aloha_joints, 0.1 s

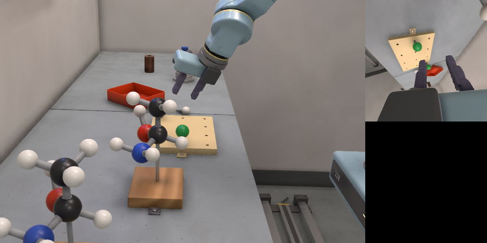R joints -5 20 -15 123 -22 15 -99, 534 -98 178, 40 -22 -89, 90 28 33, 37. Torso joints 482. Base. Camera 554 819 475, 0 -93 -37, -100 -1 3
[-0.084, 0.354, -0.269, 2.142, -0.385, 0.260, -1.732, 0.51, 0.482, 0.000, 0.000, 0.000]

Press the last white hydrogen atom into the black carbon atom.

[0.048, 0.414, -0.243, 2.141, -0.432, 0.164, -1.826, 0.51, 0.482, 0.000, 0.000, 0.000]
